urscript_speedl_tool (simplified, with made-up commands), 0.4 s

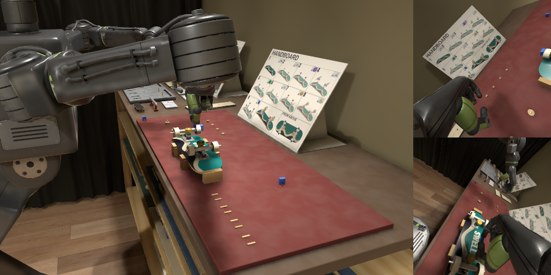R -36 296 869, 0 100 0, -17 0 99, 3, tips 18 34 106, 18 59 108, 6 45 62, -10 42 56, -22 41 51. L -75 294 1200, 0 100 -1, -100 0 0, 12, tips 17 -28 106, 17 -66 108, 7 -43 74, -10 -41 66, -22 -39 59. Base. Camera 425, 0 36 93, 100 1 0

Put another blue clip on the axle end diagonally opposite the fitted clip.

right: speedl(in_tool([0.070, -0.115, 0.047, 0.00, -0.01, -0.36]), a=5)
right: rq_move(255)
right: set_thumb([0.000, 0.000, 0.000])
right: set_index([0.000, 0.000, 0.000])
right: set_middle([0.000, 0.000, 0.000])
right: set_ring([0.000, 0.000, 0.000])
right: set_little([0.000, 0.000, 0.000])
left: speedl(in_tool([0.000, 0.000, 0.000, 0.00, 0.00, 0.00]), a=5)
left: rq_move(224)
left: set_thumb([0.000, 0.000, 0.000])
left: set_index([0.000, 0.000, 0.000])
left: set_middle([0.000, 0.000, 0.000])
left: set_ring([0.000, 0.000, 0.000])
left: set_little([0.000, 0.000, 0.000])
set_base([0.000, 0.000, 0.000])
